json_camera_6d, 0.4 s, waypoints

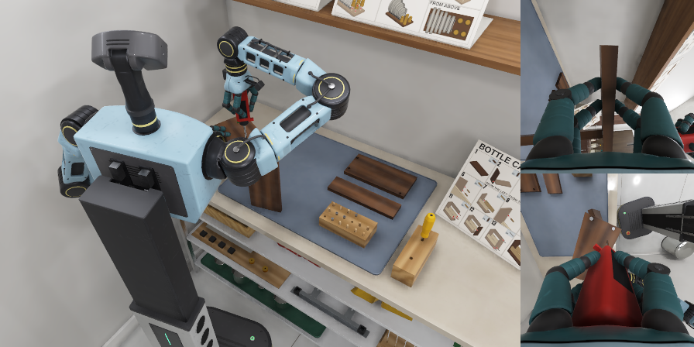R -54 -194 1354, 8 70 71, -61 60 -52, 16, tips 19 -16 129, 19 16 129, -19 18 130, -19 -18 130. L -122 -136 1582, 85 -47 24, -17 -66 -73, 9, tips 19 13 130, 19 -12 130, -19 -12 130, -19 13 130. Base. Camera 1291, -8 -70 -71
{"right": {"position": [-0.054, -0.194, 1.354], "rotation": [0.788, 0.388, -0.479, -0.611, 0.596, -0.522], "gripper": 0.016, "thumb": [0.019, -0.016, 0.129], "index": [0.019, 0.016, 0.129], "middle": [-0.019, 0.018, 0.130], "ring": [-0.019, -0.018, 0.130]}, "left": {"position": [-0.122, -0.136, 1.582], "rotation": [-0.503, -0.578, 0.642, -0.166, -0.664, -0.729], "gripper": 0.009, "thumb": [0.019, 0.013, 0.130], "index": [0.019, -0.012, 0.130], "middle": [-0.019, -0.012, 0.130], "ring": [-0.019, 0.013, 0.130]}, "base": [0.000, 0.000, 0.000]}

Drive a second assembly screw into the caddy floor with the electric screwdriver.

{"right": {"position": [-0.051, -0.188, 1.364], "rotation": [0.788, 0.392, -0.475, -0.611, 0.591, -0.527], "gripper": 0.000, "thumb": [0.017, 0.011, 0.115], "index": [0.023, -0.028, 0.091], "middle": [-0.015, -0.027, 0.095], "ring": [-0.015, 0.027, 0.095]}, "left": {"position": [-0.096, -0.155, 1.597], "rotation": [-0.344, -0.636, 0.691, -0.169, -0.682, -0.712], "gripper": 0.000, "thumb": [0.019, -0.019, 0.109], "index": [0.018, 0.030, 0.098], "middle": [-0.020, 0.031, 0.095], "ring": [-0.020, -0.032, 0.089]}, "base": [0.000, 0.000, 0.000]}
